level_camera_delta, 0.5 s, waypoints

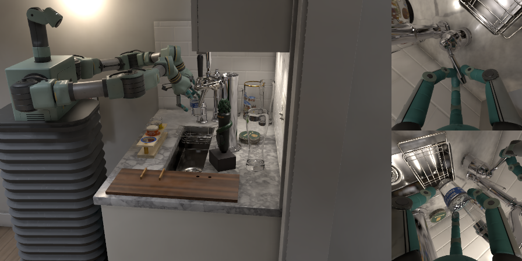R -24 516 1688, 47 79 40, 61 -61 50, 67, tips 0 -53 146, 32 14 153, -33 16 153. L -36 535 1862, 33 92 21, -48 35 -80, 8, tips 0 17 147, 5 -6 144, -8 -7 144. Base. Camera 678, -1 37 93, 100 2 0

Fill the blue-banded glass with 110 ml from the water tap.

R499499500500500500485t500499500i487498497m514497498 L494513502490499478508t500468479i493522489m510523486 B500500500
